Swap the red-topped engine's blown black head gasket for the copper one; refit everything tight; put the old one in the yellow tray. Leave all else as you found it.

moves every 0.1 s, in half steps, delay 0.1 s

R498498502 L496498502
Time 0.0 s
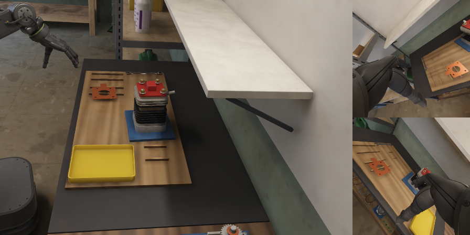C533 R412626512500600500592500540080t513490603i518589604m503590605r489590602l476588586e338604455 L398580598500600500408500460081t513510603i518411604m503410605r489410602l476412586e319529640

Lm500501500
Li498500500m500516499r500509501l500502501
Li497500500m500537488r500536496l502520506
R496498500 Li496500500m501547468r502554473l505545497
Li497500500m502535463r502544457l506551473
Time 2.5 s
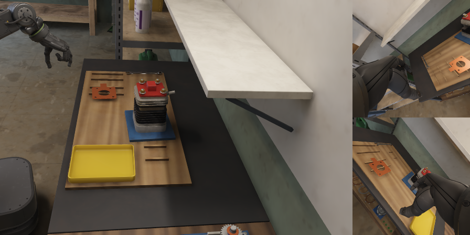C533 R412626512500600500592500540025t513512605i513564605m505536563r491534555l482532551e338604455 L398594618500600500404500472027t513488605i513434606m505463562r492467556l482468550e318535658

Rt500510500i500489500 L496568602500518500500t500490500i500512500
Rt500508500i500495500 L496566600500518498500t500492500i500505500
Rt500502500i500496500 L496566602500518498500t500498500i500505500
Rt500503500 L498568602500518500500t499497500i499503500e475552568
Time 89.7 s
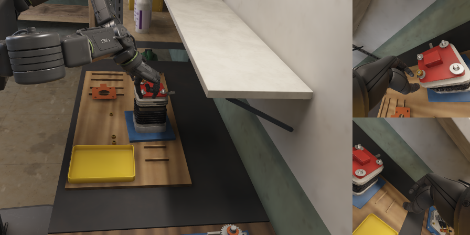C533 R489626472500600500598500521015t512520604i513559605m506536562r492534556l482533550e439569396 L478639529500600500421500439010t513477605i513445605m505464562r492466555l482467550e421559568

L521500476
L510500485
L500498496
hold
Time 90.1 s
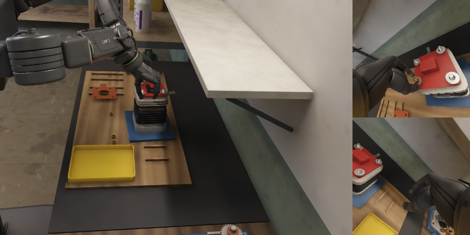C533 R490626471500600500598500521015t512520604i513559605m506536562r492534556l482533550e439569396 L482639525500600501421500439010t513477604i513445605m505464562r492466555l482467550e423560565

hold
hold
hold
hold
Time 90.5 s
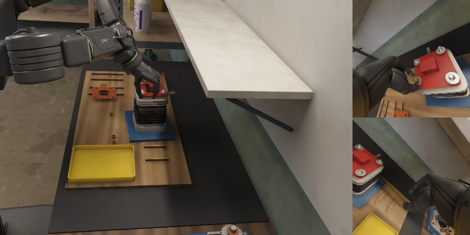C533 R490626471500600500598500521015t512520604i513559605m506536562r492534556l482533550e439569396 L482639525500600500421500439010t513477604i513445605m505464562r492466555l482467550e423560565

hold
L498500500500496500500
L500500498500494500500t500498500i500503500
Lt500496500i500505500
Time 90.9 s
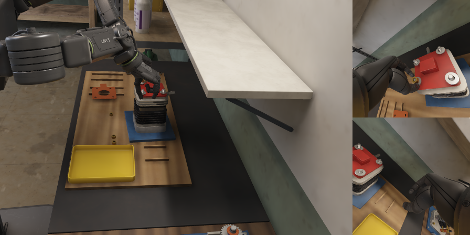C533 R490626471500600500598500521015t512520604i513559605m506536562r492534556l482533550e439569396 L482639525500600500422500438010t513477604i513445605m505464562r492466555l482467550e423560565

Lt500496500i500505500
Lt500495500i501505500
Lt500501500i501505500
L498498502t500499500i500502500
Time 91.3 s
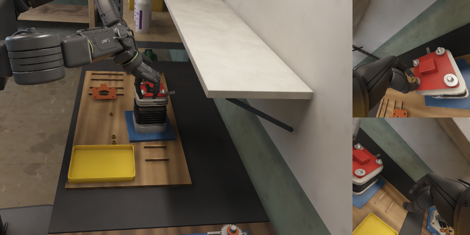C533 R490626471500600500598500521015t512520604i513559605m506536562r492534556l482533550e439569396 L482640525500600501422500437005t513474605i513450606m505464562r492466555l482467550e423560564

Lt500494498i500505498l501500499
Lt501487496i501508496m500500498r500500498l501500498
Lt501486496i502511496m500500497
L496490502r500500497l500500498
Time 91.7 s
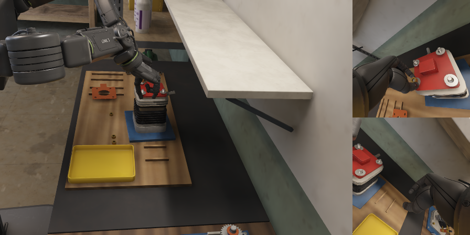C533 R490626471500600500598500521015t512520604i513559605m506536562r492534556l482533550e439569396 L482640525500600501422500437003t512473604i513451605m505463561r492466554l483467549e423560564

L498482502i502511496m500500497l500500498
L498478502t502488496r500500498
L498478502m500500497r500500498l500500498
hold
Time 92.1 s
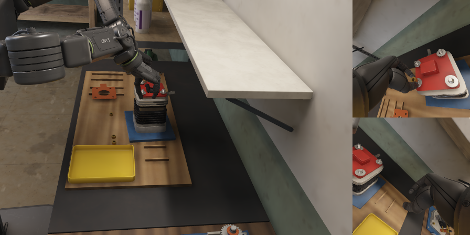C533 R490626471500600500598500521015t512520604i513559605m506536562r492534556l482533550e439569396 L482637525500600501422500437003t512473604i514451605m506463558r492466552l482467547e422559565

Lm500500497r499500498l500500498
hold
L498498502m500500498r500500498l500499498
hold
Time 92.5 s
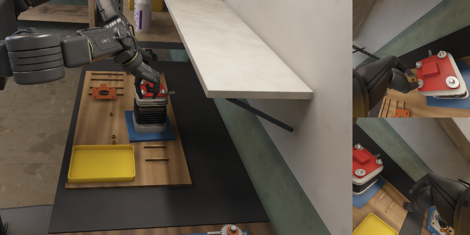C533 R490626471500600500598500521015t512520604i513559605m506536562r492534556l482533550e439569396 L482636525500600501422500437003t513473604i514451605m506463554r492467549l482466544e422559565

hold
Rt500497501i500504501m499500503 Lm500499499r500499499l500499499
Rt500488502i501511502m499502517
Rt500481501i503520501m498519536
Rt500475498i505520499m499547537
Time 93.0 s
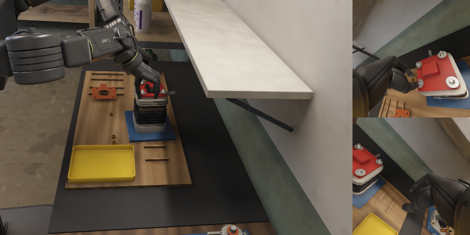C533 R490626471500600500598500521033t512509606i514571607m504539582r492534556l482533550e439569396 L482635525500600501422500437003t513473604i514451605m506462553r492466548l482465543e422559565

Rt500481497i505516498m500545524 Lr499499499
Rt500488498i505511498m502530507
Rm502514500
Ri501503499m501508499
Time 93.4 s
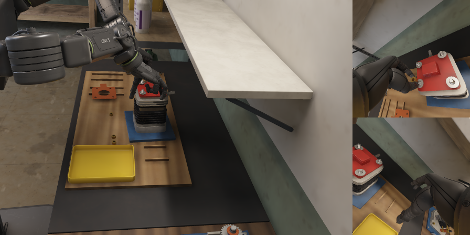C533 R490626471500600500598500521080t512490603i520587605m505585606r492534556l482533550e439569396 L482635525500600501422500437003t513473604i514451605m506462553r491465547l482465543e422559565

Rm500505500
hold
hold
L479494512500512500500
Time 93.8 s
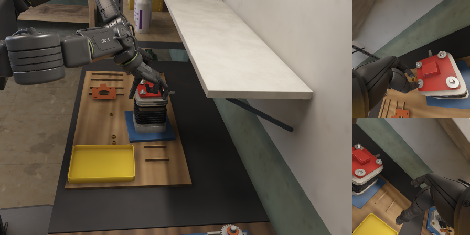C533 R490626471500600500598500521080t512490603i520589604m505590605r492534556l482533550e439569396 L482636525500600501422500437003t513473604i514451605m506462553r491465547l482465543e422559565

L457490524500524500500
L440486534498536500500t503488497r500499500e457476566
L434486538498540500500e449476571
L432486537500542500500
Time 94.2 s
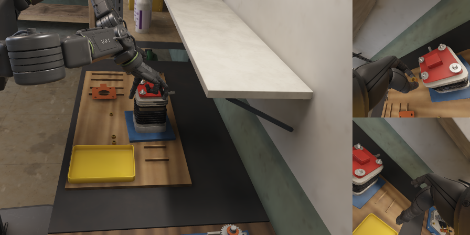C533 R490626471500600500598500521080t512490603i520589604m505590606r492534556l482533550e439569396 L472633530500600500410500456004t514473605i514451605m506462553r491464547l482465543e415555575

L434488536500542500500
L438492536500542502500e443510583
R498500504t500507501i500497501m500497500 L442498532500540502500e445526585
R497500528t500512501i500492501m500492500 L447512529500536502500e455536572
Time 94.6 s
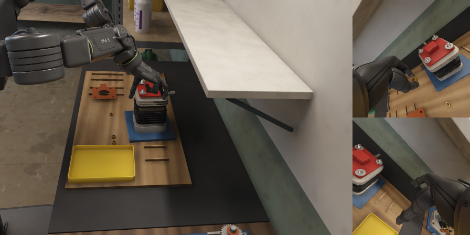C533 R490626472500600500598500521080t512494604i520587605m505588606r492534556l482533550e439569397 L461632536500600500402500481004t514473605i514451605m506462553r491464547l482465543e404555590

R498502556t500515501i500488501m500489500e529486553 L449530525500530500500e463550565
R501504591t500512500i500488500m500489500e542482583 L458562520500520500500e487566549
R503504613t500505500i500489500m500489500e548484603 L467590513e509588535
R501506627t500502500i500499500m500493500e546490617 L477612506e526598519
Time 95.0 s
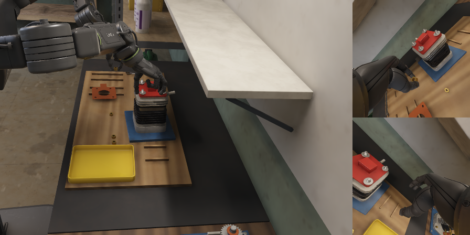C533 R490627488500600500598500521054t512506605i520572606m505574606r492534556l482533550e445566409 L454644540500600500400500492004t514473605i514451605m506462553r491464547l482465543e401566600

R501506629t500509500i500498500m500497500r500500499e540498623 L482618500
R499506627t500504500i500499500m500498500e530502620 L484620496
R500504619i500496500m500497500e523508615 L484618494e522604498
R498502596i501500500m500499500e513508590 L484614494
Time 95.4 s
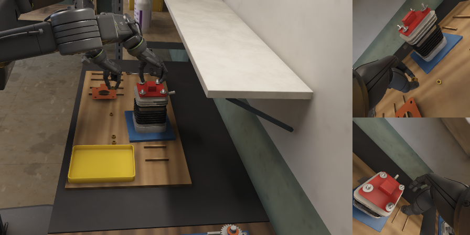C533 R491628509500600499598501521047t512511605i520571606m505571606r492534555l482533550e451565431 L452664539500600500400500492003t514473605i514451605m506462553r491464547l482465543e406583600

R499502568t500504500i500499500m500498500e507510565 L486604497
R498500536t500499500i500499500r500500501e502504536 L490580497t500488496
Rt500502500m500498500e503504514 L494554497e500552500
Rt500497500i500498500 L496534496e492546503
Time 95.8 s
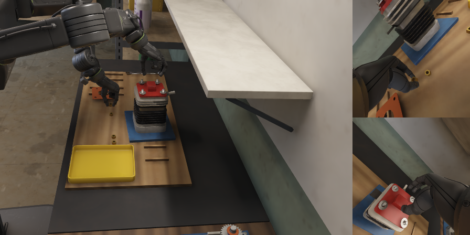C533 R491629518500600500598500521045t512512605i520570606m505569606r492533556l482533550e452566440 L451680539500600500400500492003t513473605i514451605m506462553r491464547l482465543e408597599

R498498496502498500500t500498500 L496522498e489536505
R498498498 L498512500
Lt501491497i501508497
L498502500t500497499i500503499
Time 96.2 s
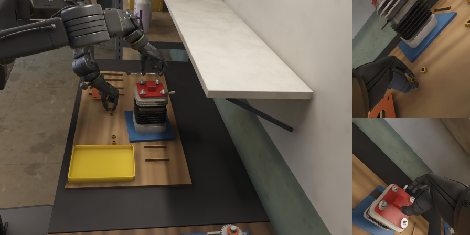C533 R491629518500600500598500522046t512510605i520569606m505568606r492534556l482533550e452566440 L450683539500600500400500492004t513473604i513451605m506462553r491464547l482465543e406601600

Lt500501500i500499500
Lt500501500i500498500
Lt500502500i500498500
Lt500503500i500497500
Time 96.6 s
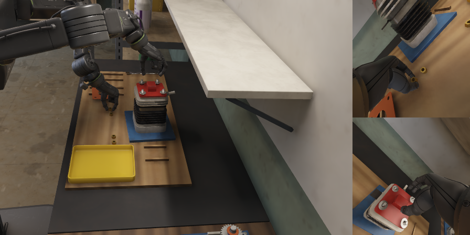C533 R491629518500600500598500522046t512510605i520569606m505568606r492534556l482533550e452567440 L450683539500600500400500492006t513474604i513450605m506462553r491464547l482465543e406601600

Lt500506500i500493500m500500501r500501501l500500501
Lt500508500i499490500m500499503r500502503l500500502
Lt500509500i499490500m500501505r500501505l500502504
Lt500508501i499492501m500500505r500501504l500501502
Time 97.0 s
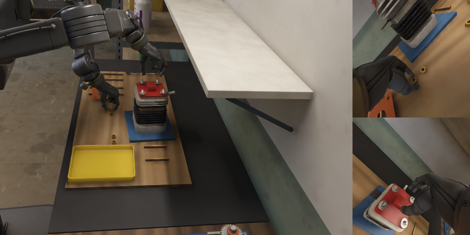C533 R491629518500600500598500522046t512510605i520569606m505568606r492534556l482533550e452567440 L450683539500600500400500492016t513481604i513441605m506463557r491466551l481466546e406601600

Lm500500504l501501504
Lt500499500i500498500m500501505r500500504l501501504
Lt500493499i500504499m500501503r500500503l501501503
Lt500488498i501510498m500501499r500499499l500500499
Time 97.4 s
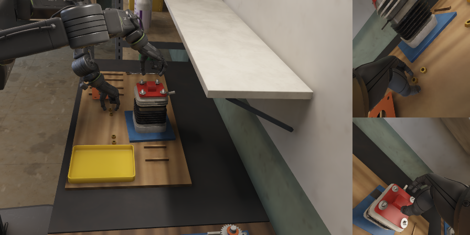C533 R491629518500600500598500522046t512510605i520569606m505568606r492534556l482533550e452567440 L450683539500600500400500492016t513481604i513441604m506463562r491466555l482467550e406601600

Lt500486497i501511498r500500498l501500498
Lt501489498m500500497r500500498
Lt500507502i499494502m499500502r500500502l500500501
Lt500510502i499492502m499500502r500500502
